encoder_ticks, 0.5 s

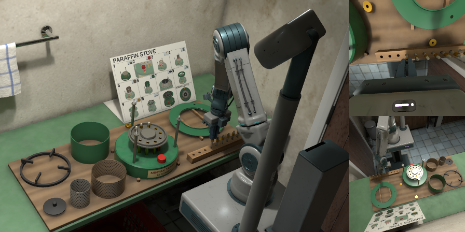R joints -7 32 -32 131 38 27 -57, 409 -132 108, -1 0 -100, 3 -100 0, 7. Torso joints 575. Base. Camera -630 977 1253, 62 -53 -58, -58 -81 12
1965,2411,1681,3536,2481,2353,1395,7,575,0,0,2048

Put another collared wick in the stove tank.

1761,2294,1542,3488,2312,2506,1631,4,575,0,0,2048
